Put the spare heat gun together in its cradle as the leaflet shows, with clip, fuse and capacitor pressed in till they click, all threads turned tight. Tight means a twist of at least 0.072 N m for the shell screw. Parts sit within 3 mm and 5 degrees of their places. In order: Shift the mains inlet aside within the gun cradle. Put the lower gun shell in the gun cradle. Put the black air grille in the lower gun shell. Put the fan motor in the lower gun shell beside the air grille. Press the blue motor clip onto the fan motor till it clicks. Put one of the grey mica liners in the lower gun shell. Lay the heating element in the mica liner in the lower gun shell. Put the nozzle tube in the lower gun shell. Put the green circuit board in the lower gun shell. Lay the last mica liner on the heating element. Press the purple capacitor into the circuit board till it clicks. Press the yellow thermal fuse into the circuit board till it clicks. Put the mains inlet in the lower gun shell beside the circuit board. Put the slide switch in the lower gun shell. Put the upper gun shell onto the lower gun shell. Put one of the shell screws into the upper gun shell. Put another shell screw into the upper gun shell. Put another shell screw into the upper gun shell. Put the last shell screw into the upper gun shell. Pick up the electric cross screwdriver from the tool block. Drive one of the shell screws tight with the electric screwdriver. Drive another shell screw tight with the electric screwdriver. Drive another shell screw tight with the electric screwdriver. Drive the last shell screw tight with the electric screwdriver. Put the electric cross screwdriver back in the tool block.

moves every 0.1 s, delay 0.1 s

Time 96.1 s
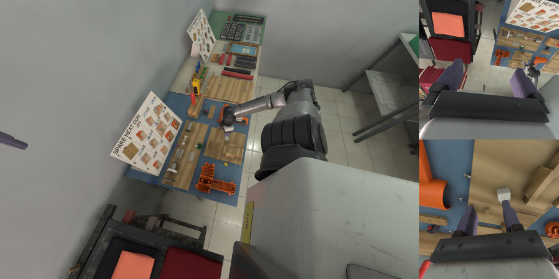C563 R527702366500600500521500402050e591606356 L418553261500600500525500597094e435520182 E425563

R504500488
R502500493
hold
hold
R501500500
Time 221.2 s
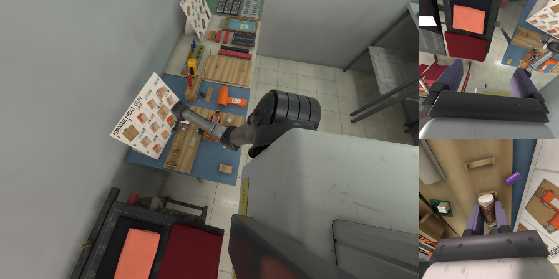C569 R459708356500600500403500525024e528657312 L423551219500600500516500599094e445521141 E420569

R516473503
R530477505
R544487506500499499500
R552495506
R554497507500499500500
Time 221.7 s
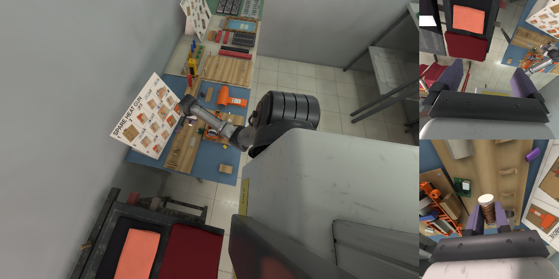C569 R474697358500600500403500524024e538658312 L423551219500600500516500599094e445521141 E420569

R553497508
R553498507500499500500e545493497
R549500506
R543500506500499500500
R531503504
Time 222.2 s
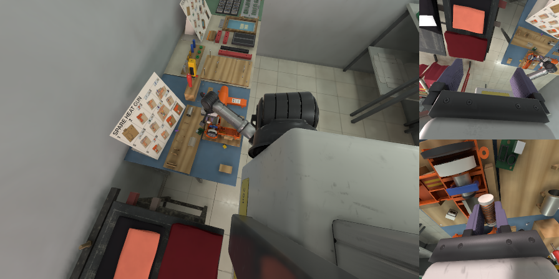C569 R502696362499600500403499523024e562656310 L423551219500600500516500599094e445521141 E420569

R519508503
R508509501
R502507500
R500504500500500499500
hold
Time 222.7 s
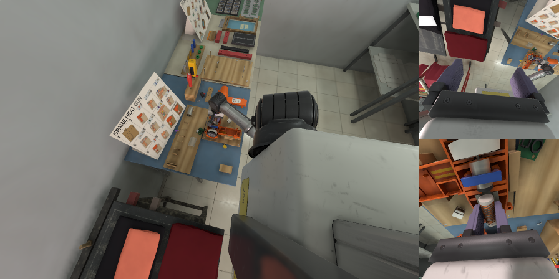C569 R509700363500600500403499522024e569654308 L423551219500600500516500599094e445521141 E420569

hold
hold
R499501500
R499502500
R499504500
R500505500
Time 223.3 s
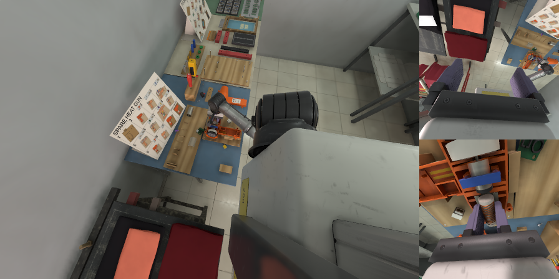C569 R509700363500600500403500522024e569654308 L423551219500600500516500599094e445521141 E420569

R500505500
R500504500
R500503500
hold
hold
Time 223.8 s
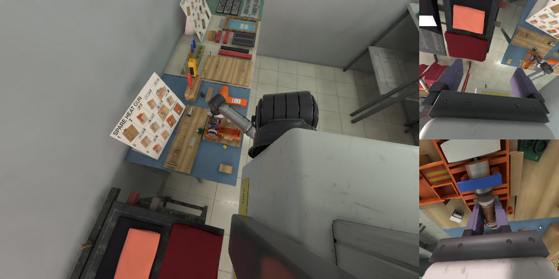C569 R509703363500600500403500522024e569654308 L423551219500600500516500599094e445521141 E420569

hold
R500500500500500501507
hold
hold
hold
hold
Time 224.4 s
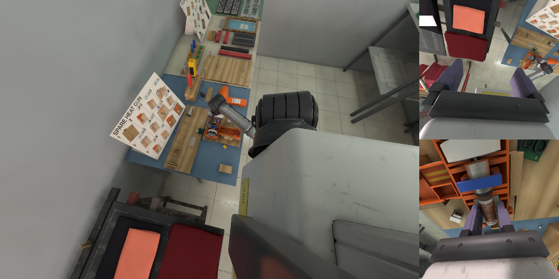C569 R509703363499600500403499522031e569654307 L423551219500600500516500599094e445521141 E420569

hold
R500487500
R497476501500500500526
R482478510
R466488517
R455497522499501500500
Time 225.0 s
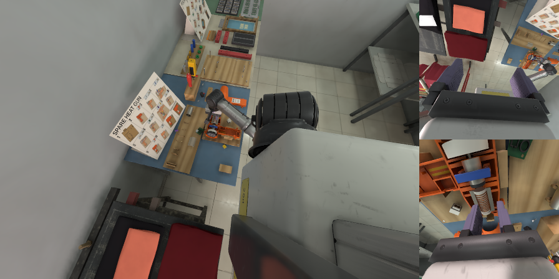C569 R504695366499600500403499522031e567654310 L423551219500600500516500599094e445521141 E420569

R452503524
R452506524500501499500
R453506524501501500500
R457505521
R463504518500501500500
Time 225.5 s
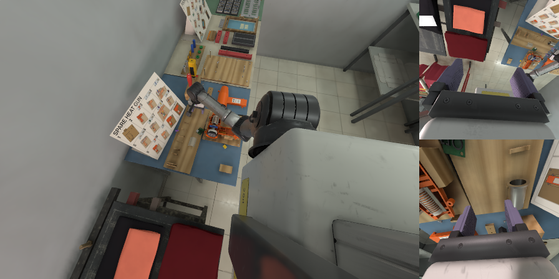C569 R478697378500600500403500524057e542654324 L423551219500600500516500599094e445521141 E420569

R472504513
R481502510
R490502505
R495501503
hold
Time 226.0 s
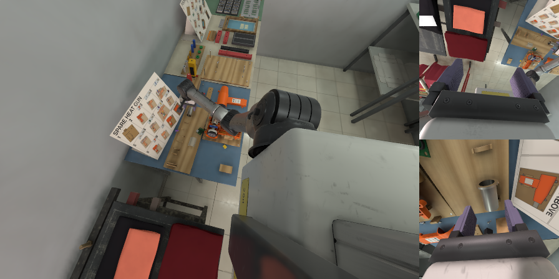C569 R466699384500600499403500525057e528650330 L423551219500600500516500599094e445521141 E420569

hold
R499500500
hold
R500501500501500500486
R500508500
R500515499
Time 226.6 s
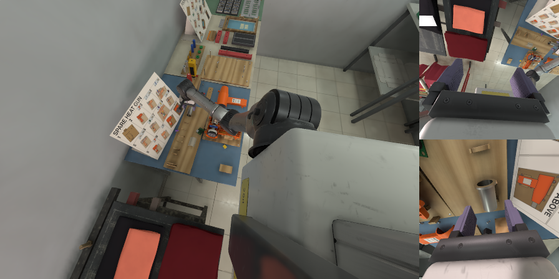C569 R466699384500600500403500525057e527650330 L423551219500600500516500599094e445521141 E420569

R500516499
R500514500
R500511500
R500509499
R500507500
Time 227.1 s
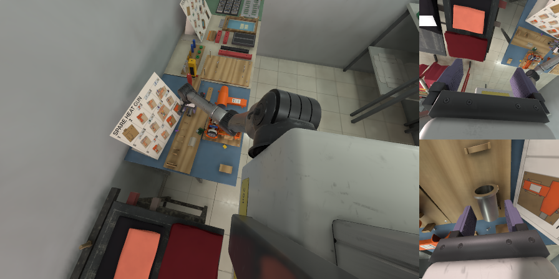C569 R466706384500600500403500525056e526650330 L423551219500600500516500599094e445521141 E420569

R500505500
R500503500
R500501500
hold
R500500500500500500487
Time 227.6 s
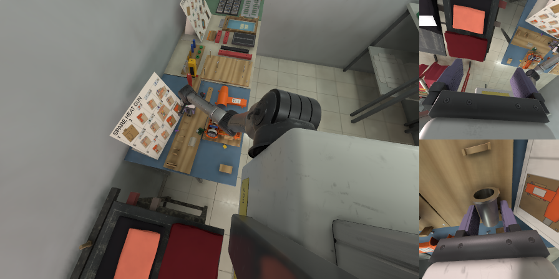C569 R466709384500600500403500525043e525650329 L423551219500600500516500599094e445521141 E420569

R500500500
hold
hold
hold
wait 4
R500491500
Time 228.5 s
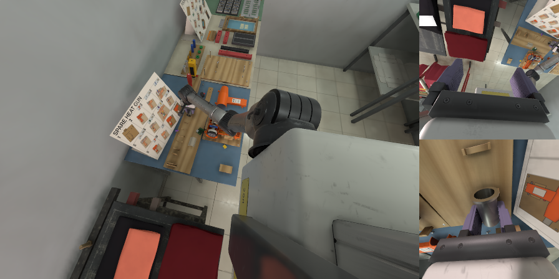C569 R466709384500600500403500525033e526650329 L423551219500600500516500599094e445521141 E420569

R500482500
R502474500
R506471500
R523476499e525502501
R541486498500499500500
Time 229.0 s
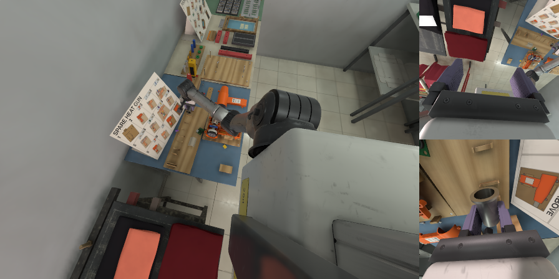C569 R468697384500600501403499525033e528651330 L423551219500600500516500599094e445521141 E420569

R552493497
R553495497
R552495497500499500500
R552495497
R549496497
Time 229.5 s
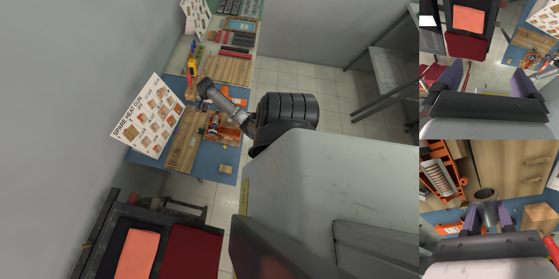C569 R495693382499600501403499523033e552652326 L423551219500600500516500599094e445521141 E420569

R541498498500499499500
R529504499
R519510499
R509513499
R502513500
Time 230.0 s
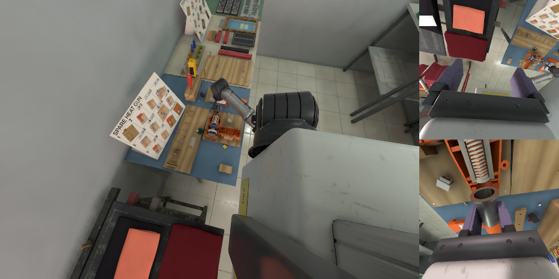C569 R513695382500600501402500522033e567651320 L423551219500600500516500599094e445521141 E420569

R499510500
R499506500
hold
hold
hold
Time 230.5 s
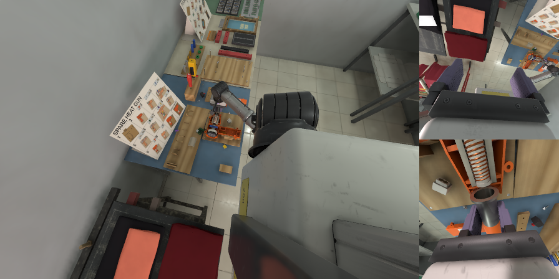C569 R513699382500600501402500522033e566652319 L423551219500600500516500599094e445521141 E420569

R500501500
R500504500
R500505499
R500505499
R500506500
R500506500
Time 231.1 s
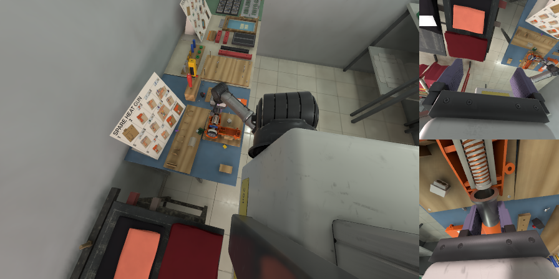C569 R513701381500600501402500522033e566652319 L423551219500600500516500599094e445521141 E420569

R500505500
R500505500
R500505500
R500504500
hold
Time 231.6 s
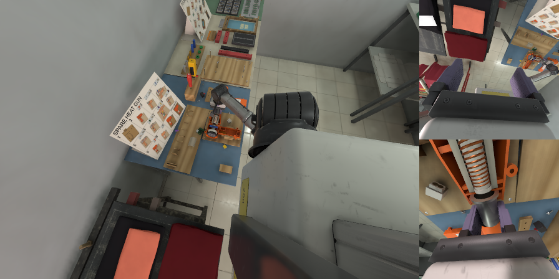C569 R513704381500600501402500522033e565652319 L423551219500600500516500599094e445521141 E420569

R500501500
hold
hold
R500500500500500500510
R500500500500500500507
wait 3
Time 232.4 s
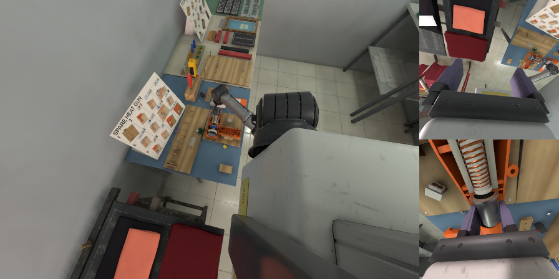C569 R513704381500600501402500522040e565652319 L423551219500600500516500599094e445521141 E420569

hold
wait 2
R500491500
R500481500500499500500
R498472498499497500500
R494470493499494499504
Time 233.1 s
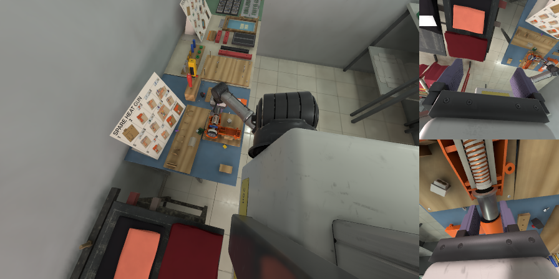C569 R513699381500600501402500521040e566652319 L423551219500600500516500599094e445521141 E420569

R485483483497484498500
R476498473495475497500
R472505468494471496500
R472507467494470496500
R472507467493470497500
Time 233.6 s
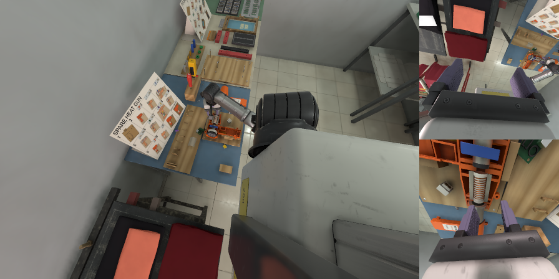C569 R502694369506600495402505482044e566650323 L423551219500600500516500599094e445521141 E420569

R472508467492471497500
R472508468492471498500
R473508469492472498500
R477507473493476498500
R481506478494480499500
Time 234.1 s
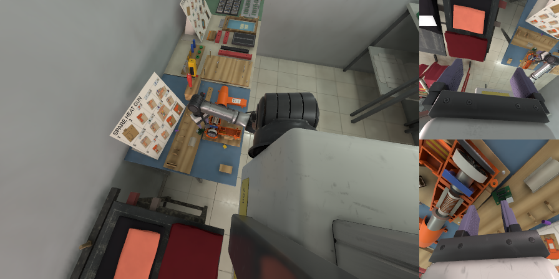C569 R487698351517598487426504433044e557650328 L423551219500600500516500599094e445521141 E420569

R487505485496486500500
R491503490497491500500
R494501494498494500500
R497501497499497500500
R499501499499499500500
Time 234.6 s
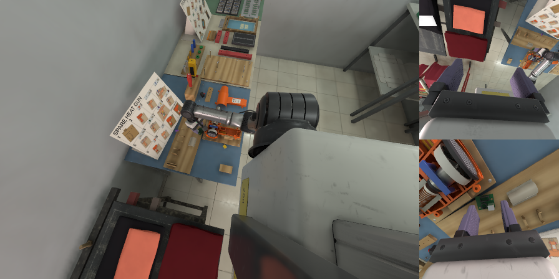C569 R482700345521597485442500418044e551651330 L423551219500600500516500599094e445521141 E420569

hold
hold
hold
R501508500500500500479
R501516500
R501517500
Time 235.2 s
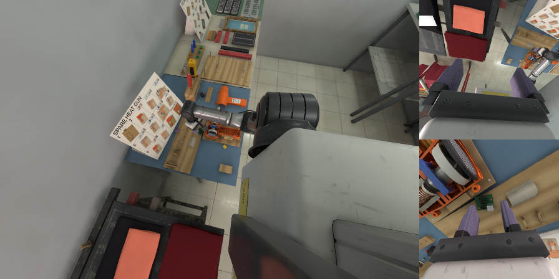C569 R482702344521597485442499418044e551651329 L423551219500600500516500599094e445521141 E420569

R500513500501500500500
R500511500
R500510500
R500507500
R499505500
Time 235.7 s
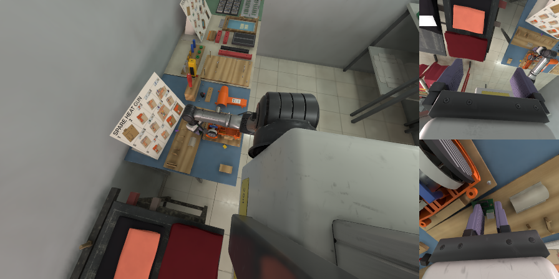C569 R482709344521597485442500418023e550652328 L423551219500600500516500599094e445521141 E420569

hold
hold
R501500500500500500486
R501500500
hold
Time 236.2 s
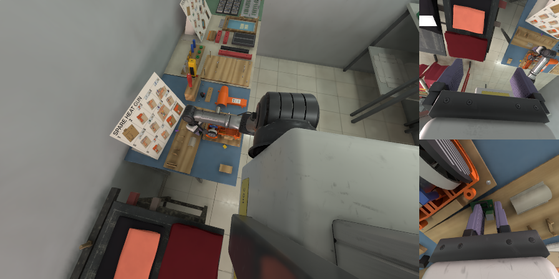C569 R482710344521597485442500418023e549652328 L423551219500600500516500599094e445521141 E420569

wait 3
R500500500500500500495
hold
hold
R500491500
R500481500
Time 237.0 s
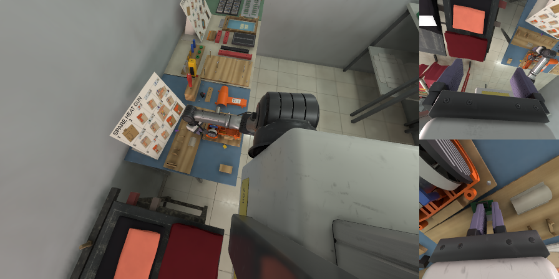C569 R482710344521597485442500418014e549652328 L423551219500600500516500599094e445521141 E420569

R500477501
R500477500
R500475500e504493513
R502474500500499499500e505488522
R510474501500491494500e507480533
